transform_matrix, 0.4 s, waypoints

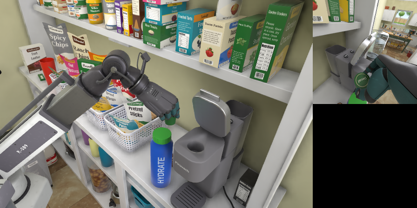R 108 -609 355, 37 -29 -88, -61 -79 0, 22, tips 15 14 122, 15 69 123, 7 32 70, -8 29 64, -17 31 56. Camera -453 -564 753, 84 0 -55, 1 -100 1
matrix: 0.698 -0.612 0.372 0.108 -0.538 -0.791 -0.291 -0.609 0.472 0.003 -0.882 0.355; gripper: 0.022; thumb: 0.015 0.014 0.122; index: 0.015 0.069 0.123; middle: 0.007 0.032 0.070; ring: -0.008 0.029 0.064; little: -0.017 0.031 0.056

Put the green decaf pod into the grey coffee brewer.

matrix: 0.488 -0.835 0.253 -0.007 -0.738 -0.550 -0.390 -0.633 0.465 0.004 -0.885 0.344; gripper: 0.007; thumb: 0.015 0.025 0.120; index: 0.017 0.056 0.121; middle: 0.007 0.032 0.071; ring: -0.008 0.029 0.063; little: -0.016 0.031 0.058
